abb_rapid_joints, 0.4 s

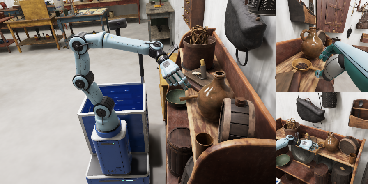R joints -83 -23 24 102 -69 53 124, 482 516 77, 30 56 -77, 94 -5 34, 45, tips 18 24 148, 28 87 149, 8 87 150, -12 48 79, -26 47 71. Camera 1336 350 604, -84 -8 -54, -3 100 -9
MoveAbsJ [-82.6,-23.3,24.3,101.6,-68.8,53.4,124.0], vmax, fine, tool0;
g_MoveTo 45.0;
Set_thumb [18.2,24.4,148.5];
Set_index [28.1,87.2,149.4];
Set_middle [7.6,87.1,149.5];
Set_ring [-11.7,47.5,78.7];
Set_little [-25.6,46.8,70.7];

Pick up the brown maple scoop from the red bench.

MoveAbsJ [-82.4,-20.1,24.3,99.7,-67.6,55.2,122.6], vmax, fine, tool0;
g_MoveTo 36.2;
Set_thumb [18.2,30.4,148.5];
Set_index [28.1,82.2,149.4];
Set_middle [7.6,82.1,149.6];
Set_ring [-11.8,47.6,78.9];
Set_little [-25.3,46.9,70.6];
